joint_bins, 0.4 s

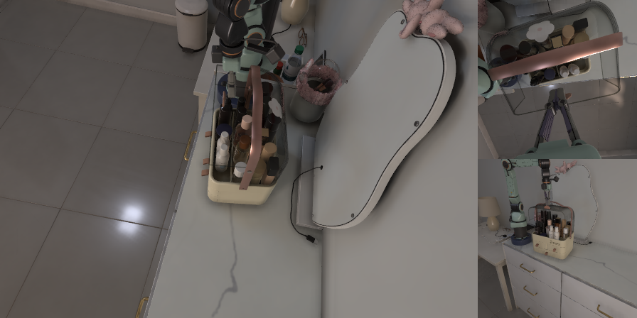R joints 111 16 84 94 58 78 42, 210 -225 1242, 6 8 -99, 80 -60 0, 0. Camera 532 -510 1707, -32 37 -87, 58 81 13

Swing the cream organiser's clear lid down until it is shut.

128 129 127 129 128 126 128 0
